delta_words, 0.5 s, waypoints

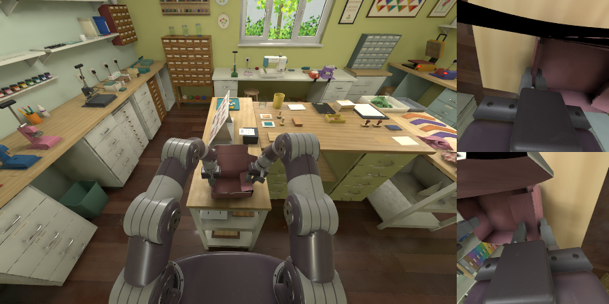R 119 699 497, -33 94 3, 94 33 4, 31. L -90 718 491, 0 100 1, 100 0 3, 10. Base. Camera 769, 0 70 72, 100 0 0

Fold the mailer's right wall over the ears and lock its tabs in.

R left 1 down 7 away 2 tipnear 1 tipright 5 close 5 L down 14 near 2 tipnear 1 close 1 B500500500
